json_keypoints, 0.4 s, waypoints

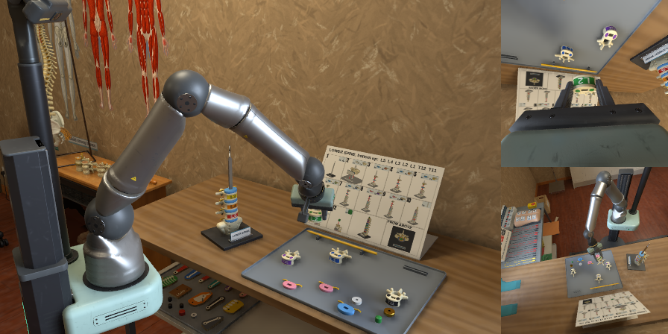R 581 -134 190, 46 41 -79, -66 75 0, 42. Base. Camera -198 -1058 754, 49 81 -33, 85 -52 -1
{"arm": {"points": [526.1, -182.6, 284.7, 602.0, -157.3, 190.1, 560.6, -110.7, 189.8]}, "base": [0.0, 0.0, 0.000]}

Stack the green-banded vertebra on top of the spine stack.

{"arm": {"points": [518.7, -86.9, 375.9, 572.4, -29.2, 281.4, 522.1, -8.2, 281.3]}, "base": [0.1, -0.2, 0.000]}
